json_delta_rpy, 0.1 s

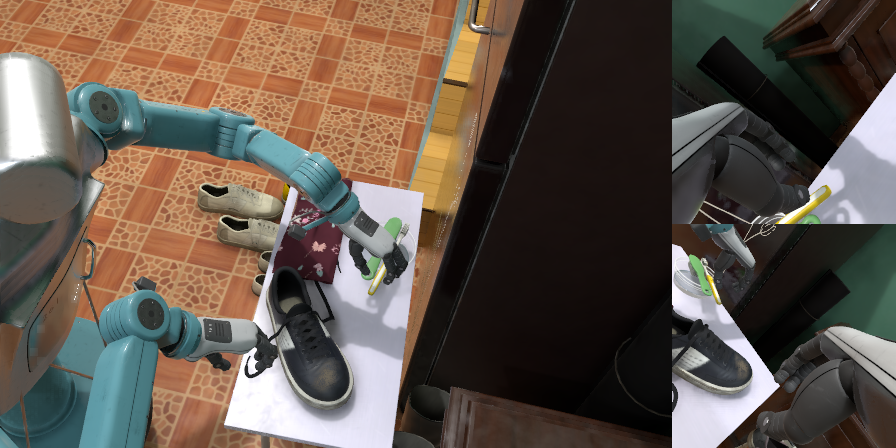R 513 -54 813, 13 5 -99, 92 38 14, 36, tips 15 21 124, 21 72 126, 4 72 125. L 681 222 720, 20 -5 -98, -95 23 -21, 29, tips 15 -24 125, 21 -69 126, 4 -69 125. Camera 698 -523 1807, -8 61 -79, 97 22 6

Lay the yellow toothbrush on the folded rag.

{"left": {"position": {"x": -0.8, "y": -0.8, "z": -7.7}, "rotation": {"roll": 0.0, "pitch": 0.0, "yaw": -0.4}}}
